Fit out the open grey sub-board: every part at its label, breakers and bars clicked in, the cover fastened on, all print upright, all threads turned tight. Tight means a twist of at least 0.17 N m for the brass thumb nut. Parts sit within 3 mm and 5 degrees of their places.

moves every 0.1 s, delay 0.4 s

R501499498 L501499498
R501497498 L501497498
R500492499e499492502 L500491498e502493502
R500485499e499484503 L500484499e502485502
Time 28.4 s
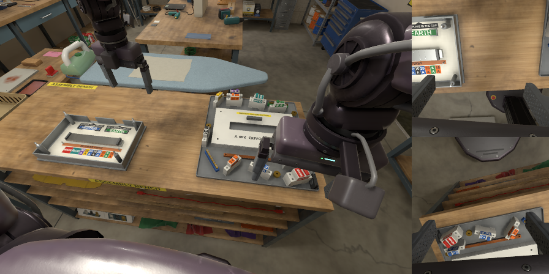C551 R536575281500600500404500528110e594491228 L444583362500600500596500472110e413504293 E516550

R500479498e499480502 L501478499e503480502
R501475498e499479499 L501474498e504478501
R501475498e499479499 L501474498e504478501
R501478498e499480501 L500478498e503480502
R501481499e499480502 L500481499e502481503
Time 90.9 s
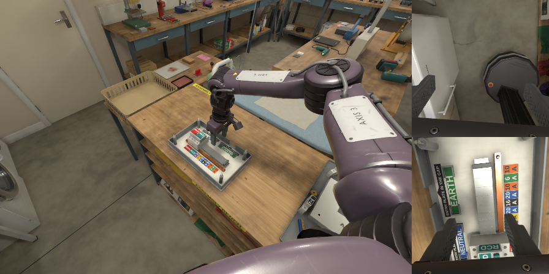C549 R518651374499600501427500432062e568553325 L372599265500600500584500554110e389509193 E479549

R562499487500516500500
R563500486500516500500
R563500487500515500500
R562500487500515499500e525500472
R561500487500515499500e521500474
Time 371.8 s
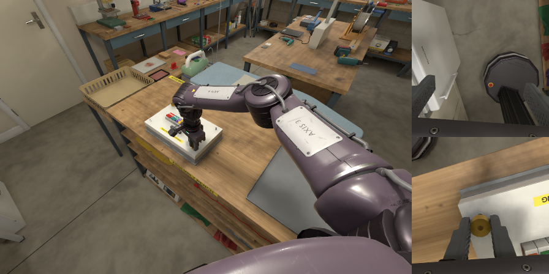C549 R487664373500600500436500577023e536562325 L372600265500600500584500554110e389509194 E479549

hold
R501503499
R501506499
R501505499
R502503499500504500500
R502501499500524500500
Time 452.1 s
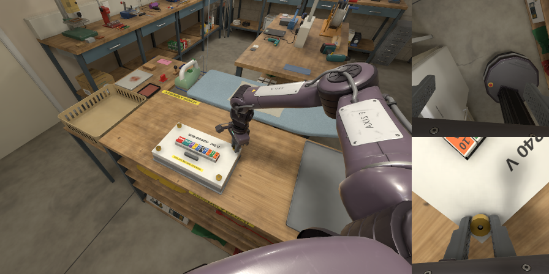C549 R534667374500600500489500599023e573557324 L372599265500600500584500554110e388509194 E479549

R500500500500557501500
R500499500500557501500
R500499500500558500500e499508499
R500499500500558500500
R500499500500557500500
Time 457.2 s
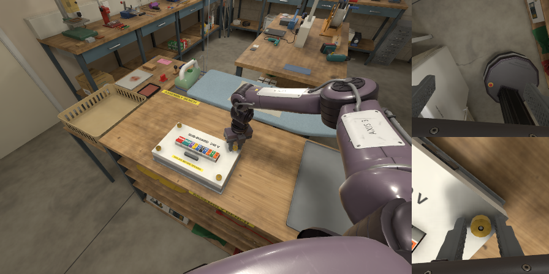C549 R534667373500600500594500535034e575561323 L372599265500600500584500554110e389509194 E479549

R501499499500468500500e496500501
R501499499500489501500
hold
hold
hold
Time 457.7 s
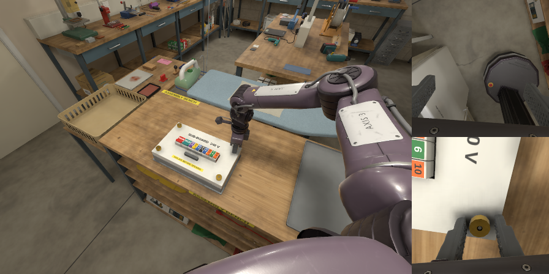C549 R534667374500600500516500599034e573556324 L372599265500600500584500554110e389509194 E479549

R500500500501504500500
R500500500501524500500
R500500500500545500500
R500500500500554500500
R500500500500556500500
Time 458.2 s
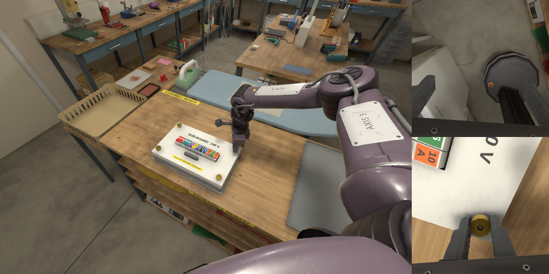C549 R534667373499600499506501600024e573556324 L372599265500600500584500554110e389509194 E479549

R500500500500556500500
R500500500500556500500
R500500499500556500500
R500500499500556500500e499508499
R500500499500556500500
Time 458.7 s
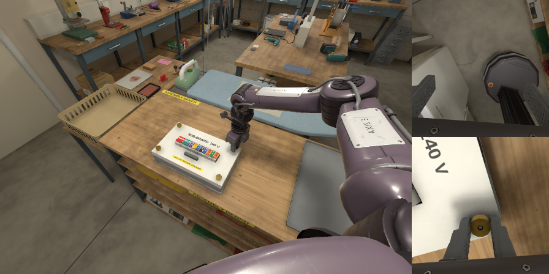C549 R534667374500600500574500567023e575561323 L372599265500600500584500554110e388509194 E479549

R500499499500556500500
R500499500500556500500
R500499500500556500500
R500499500500556500500
R500499500500556500500
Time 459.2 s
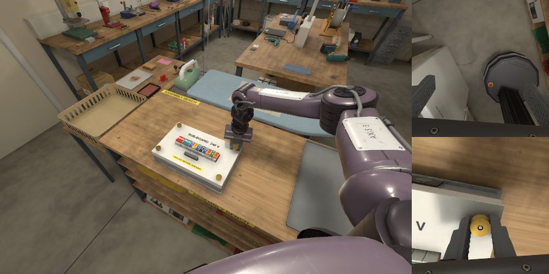C549 R534667373500600500594500467023e577566321 L372599265500600500584500554110e388509194 E479549

R500499500500556500500e497506499
R500499500500555500500
R500499500500555500500
R500499500500556500500
R500499500500556500500
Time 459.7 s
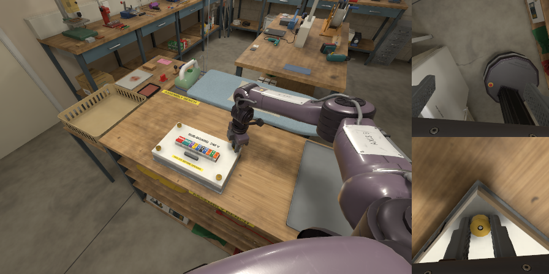C549 R534667374500600500516500401023e578572320 L372599265500600500584500554110e389509194 E479549

R500499500500555501500
R500499500500556501500e498503500
R500499500500552500500e496498502
R500499500500532500500
R500499500501511500500
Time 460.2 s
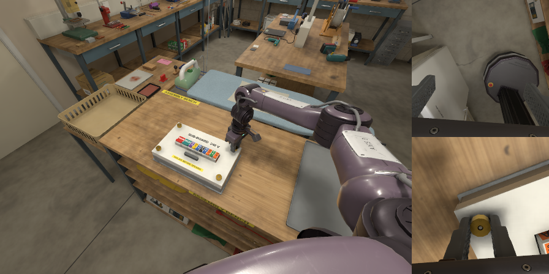C549 R534667373500600500422500438023e578576319 L372599265500600500584500554110e388509194 E479549

hold
hold
R500499500500500500510
hold
hold
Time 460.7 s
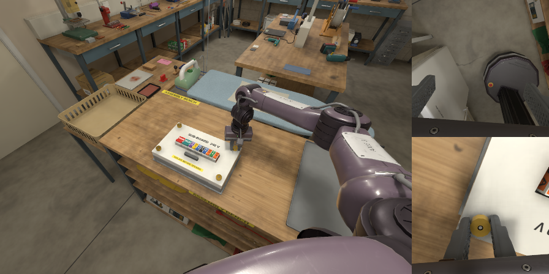C549 R534667373500600500400500504023e578577318 L372599265500600500584500554110e388509194 E479549

hold
hold
hold
R501499498500495500500
R501499498500476500500
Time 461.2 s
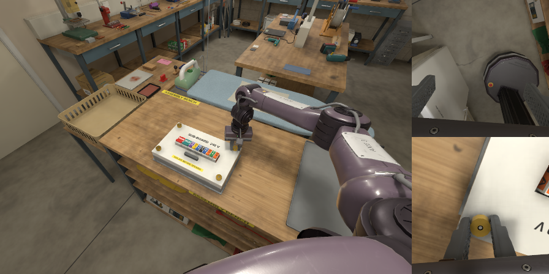C549 R534667373500600499400500505023e578577318 L372599265500600500584500554110e388509194 E479549

R501499499501455500500
R501499499501446501500
R501500499500444500500
R501500499500444500500e495490505
R500499499500444500500
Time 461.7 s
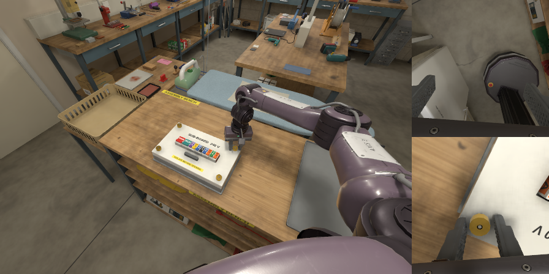C549 R534667373500600500401500489033e578577318 L372599265500600500584500554110e389509194 E479549

R501499499500444500500
R500499499500444500500
R501499498501445500500
R501499499501445500500
R501500499500444500500e494490504
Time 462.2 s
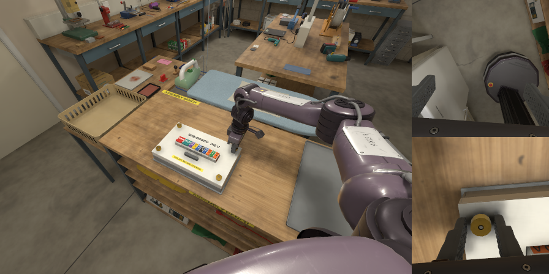C549 R534667374500600500461500408033e578572320 L372599265500600500584500554110e389509194 E479549

R500499499500444500500
R501499499500444500500
R501500499500444500500
R501500499500444500500
R500499499501444501500e494488504
